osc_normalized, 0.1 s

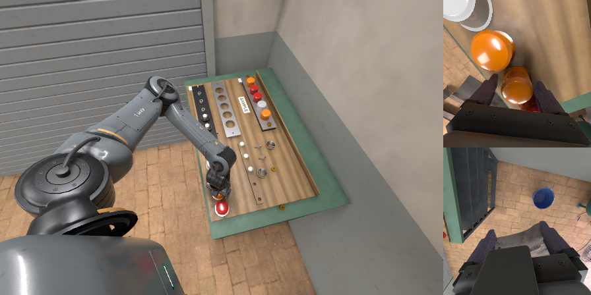R 362 -336 267, 0 0 -100, 0 -100 0, 94. L 299 227 43, 0 0 -100, 48 -87 0, 78. Base. Head 55 61. Camera 197 54 831, 27 40 -87, 82 -57 0

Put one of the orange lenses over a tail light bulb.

[0.000, 0.000, 0.000, 0.000, 0.000, 0.000, -1.00, 0.001, 0.000, -0.005, 0.000, 0.000, 0.000, -0.66, 0.000, 0.000, 0.000, 0.000, 0.000]
